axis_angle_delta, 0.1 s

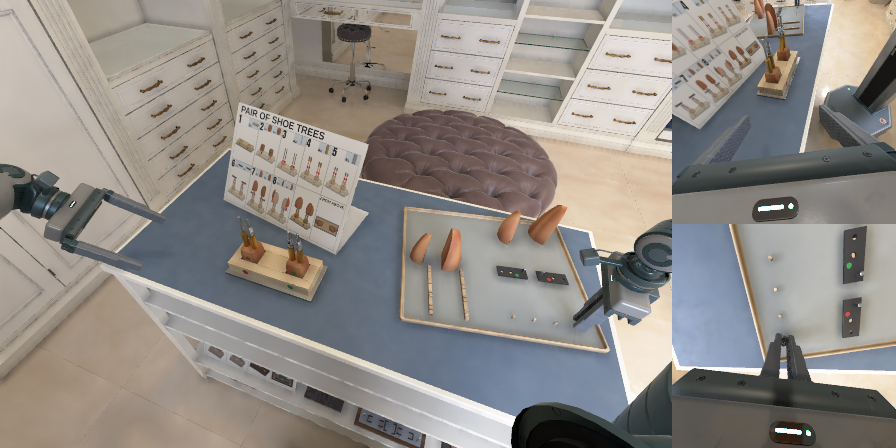R 266 -642 34, 0 -1 -100, 69 -73 0, 11. L 720 219 134, -24 -75 -62, -95 30 0, 128. Base. Head -19 46. Camera 131 -28 682, 66 -23 -72, -33 -95 0

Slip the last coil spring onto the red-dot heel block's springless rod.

right position: 0.4 0.4 2.9; gripper: 0.0
left position: 0.0 0.0 0.0
base: 0.0 0.0 0.0
